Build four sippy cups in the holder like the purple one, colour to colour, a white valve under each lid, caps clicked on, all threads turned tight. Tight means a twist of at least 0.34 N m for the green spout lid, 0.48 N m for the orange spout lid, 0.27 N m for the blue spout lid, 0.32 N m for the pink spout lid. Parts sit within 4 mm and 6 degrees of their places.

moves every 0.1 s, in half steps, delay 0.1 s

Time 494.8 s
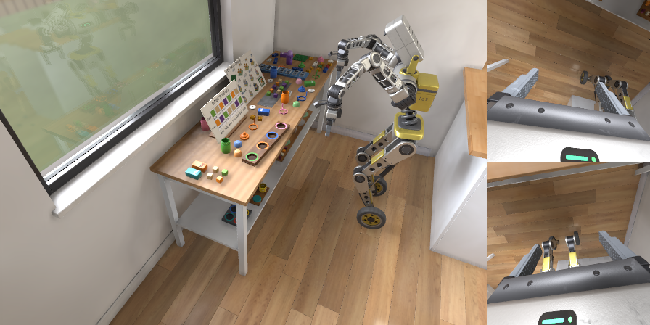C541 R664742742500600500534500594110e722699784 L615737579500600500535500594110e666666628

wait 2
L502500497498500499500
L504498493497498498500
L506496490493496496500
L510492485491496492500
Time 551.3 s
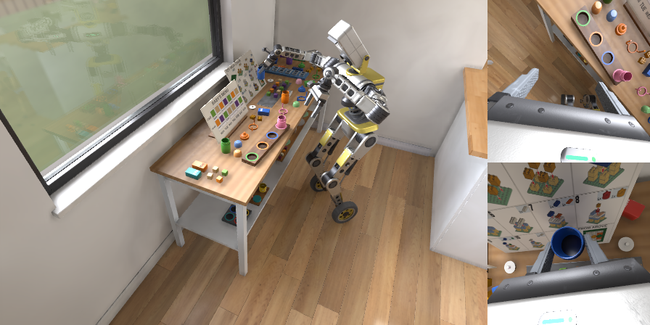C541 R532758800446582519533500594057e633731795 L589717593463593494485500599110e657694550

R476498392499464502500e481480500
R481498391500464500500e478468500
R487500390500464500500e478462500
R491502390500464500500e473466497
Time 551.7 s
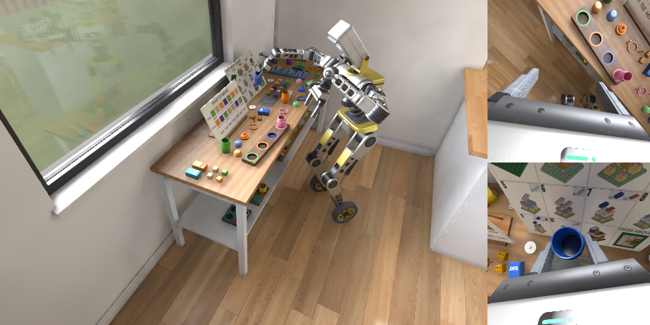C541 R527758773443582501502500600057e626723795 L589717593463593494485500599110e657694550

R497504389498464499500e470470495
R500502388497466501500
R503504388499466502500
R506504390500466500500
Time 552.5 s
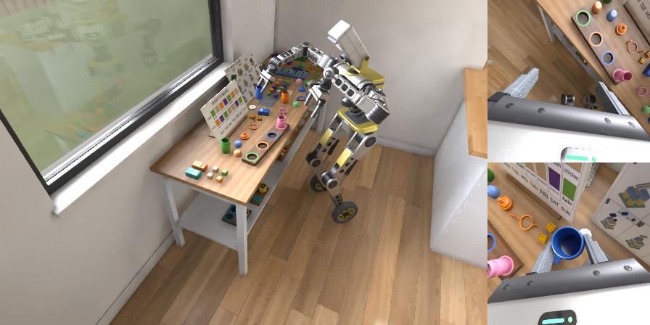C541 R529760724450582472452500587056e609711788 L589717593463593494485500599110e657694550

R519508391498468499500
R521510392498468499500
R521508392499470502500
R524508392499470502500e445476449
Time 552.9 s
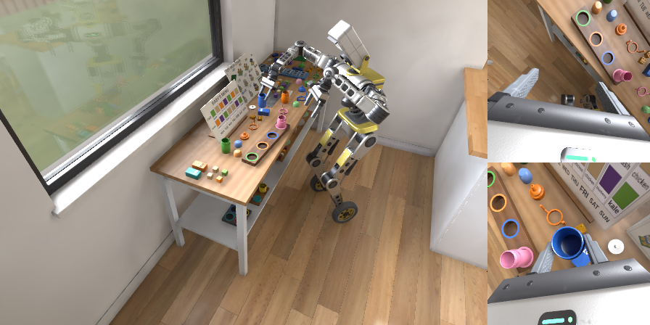C541 R533762703457582462434500575056e600707782 L589717593463593494485500599110e657694550

R525510393500470500500e445478444
R526510396500472500500e447482438
R528510397500472500500e451486436
R529508395498472499500e452492429
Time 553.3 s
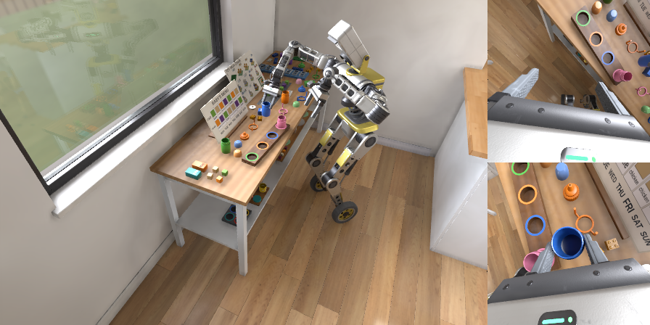C541 R539765679466582454419500559056e588702770 L589717593463593494485500599110e657694550

R530510396498472499500e456494427
R528510400499472502500e462496426
R526510407499474502500
R522506428500480500500
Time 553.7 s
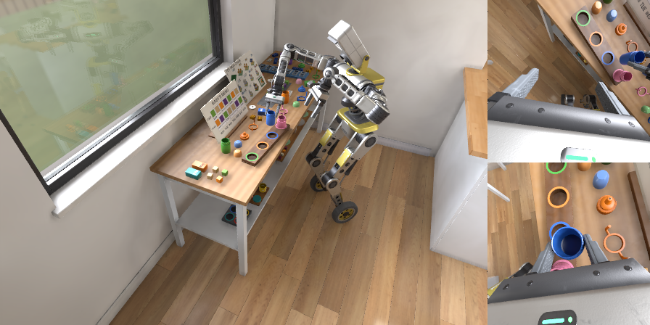C541 R545767656477582447408500540056e578701753 L589717593463593494485500599110e657694550

R515504450500486500500
R508502477
R502500494
hold
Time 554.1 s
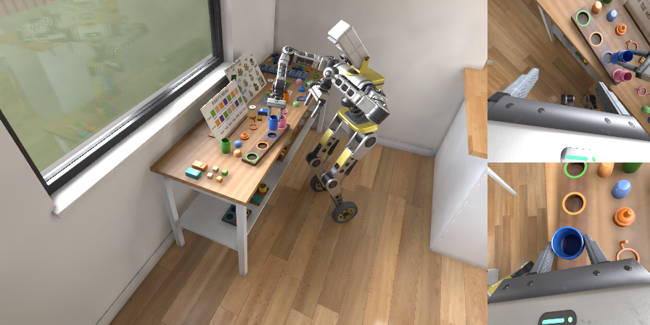C541 R548768647482582446405500532056e575702744 L589717593463593494485500599110e657694550

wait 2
R497516493
R494534484
R494542484
R496542488e493516481
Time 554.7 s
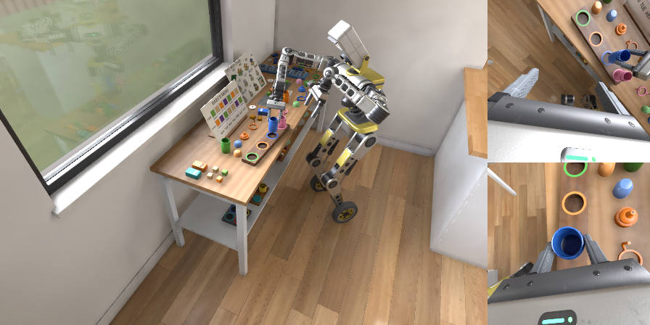C541 R547773645482582446405501532056e573705741 L589717593463593494485500599110e657694550

R497538493e495512485
R498532499
R500528500
R500520500
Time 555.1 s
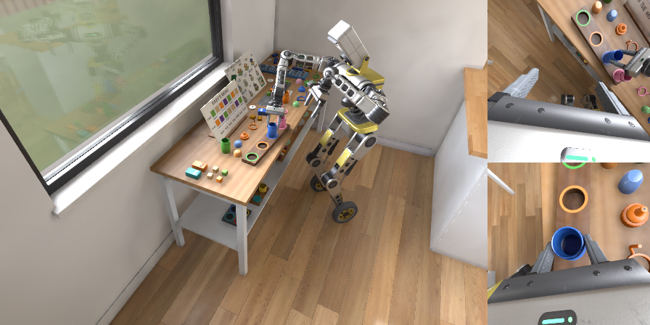C541 R547781643482582446405500533056e572708738 L589717593463593494485500599110e657694550

R500512500
R502504501500500500517
hold
hold
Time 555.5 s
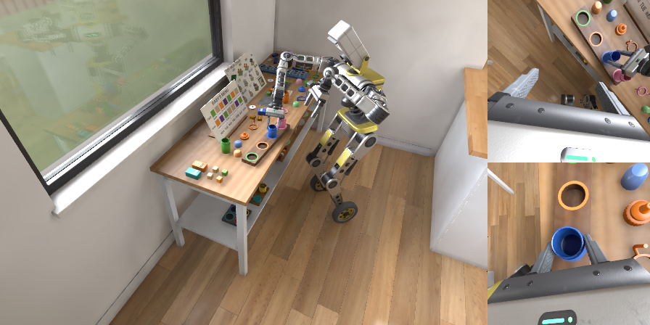C541 R547783643482582445405500533056e572709738 L589717593463593494485500599110e657694550

hold
hold
hold
hold
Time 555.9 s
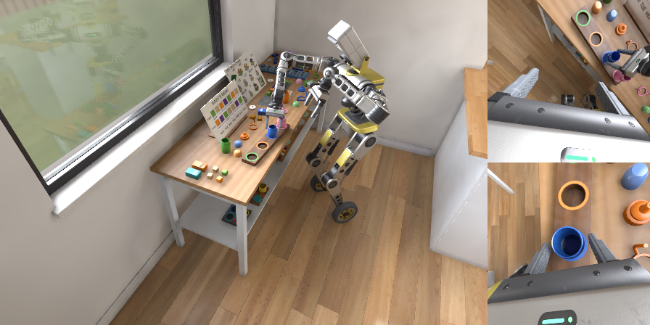C541 R547783643482582445405500533073e572709738 L589717593463593494485500599110e657694550

hold
R502484511
R508466524
R512446536
R515436547501502498500
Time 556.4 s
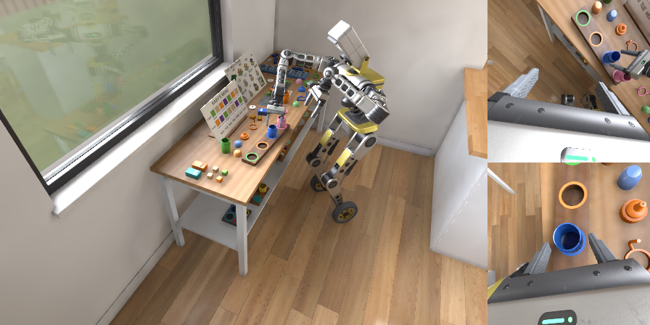C541 R548776648481582446405500533073e574706744 L589717593463593494485500599110e657694550

R519438559505510496500e527458558
R524444570510520492500
R527450577514526490500
R527458581515530488500
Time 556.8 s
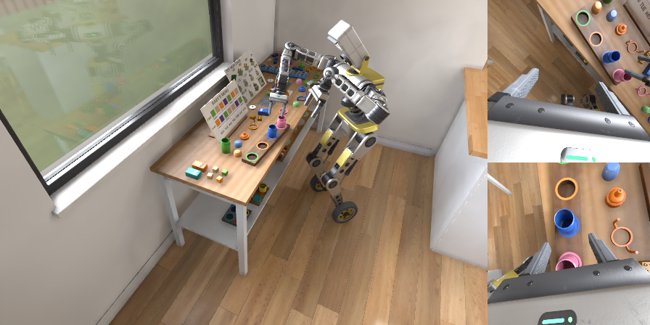C541 R553764661479585452409502542073e579699754 L589717593463593494485500599110e657694550

R526462578515530488500
R524464570513526487500
R518472554511520490500
R512482536509514494500
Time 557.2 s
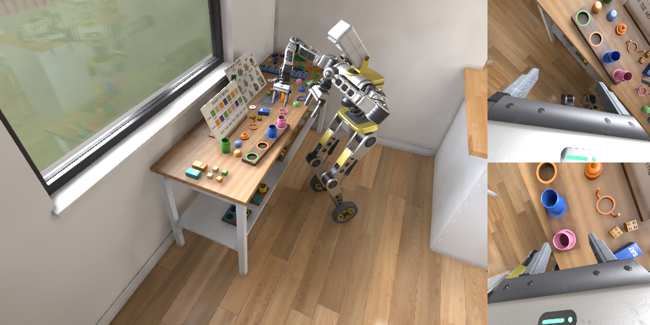C541 R558756677478591464420505560073e587695765 L589717593463593495485500599110e657694550

R505492518505508496500
R501498506
hold
hold
B496500505
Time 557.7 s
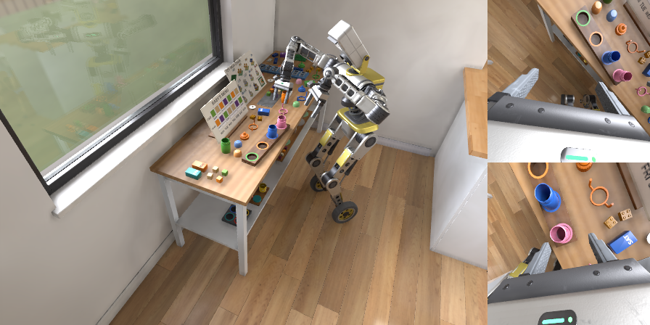C541 R559754681479592468424504564073e589694768 L589717593463593494485500599110e657694550

B488500518
B476499535
R504498498 L506498499 B467498550
L506498499 B461498558
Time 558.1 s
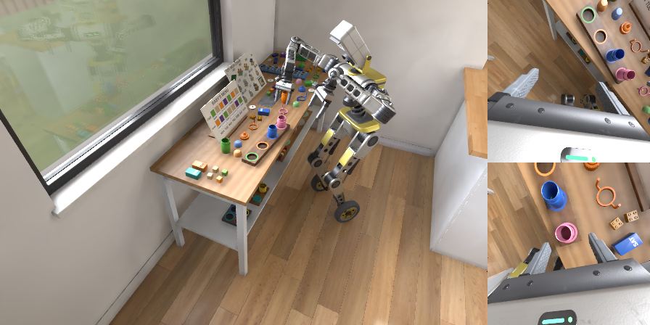C541 R563754676481592467420505560073e589694765 L598717590463593492480500598110e669694551

B461498559
R500500500 B466499552
B476499538
B488499520
